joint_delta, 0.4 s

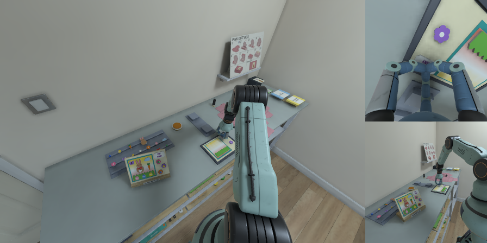R joints 46 59 76 5 42 -140, 409 -440 19, 0 0 -100, -1 100 0, 0, tips 0 -8 132, 6 3 133, -7 3 133. Torso joints 311. Base. Camera 38 164 769, 60 -41 -68, -56 -83 0

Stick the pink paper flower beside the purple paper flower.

R473463534496504563534t500484501i516508500m484509500 B500500500
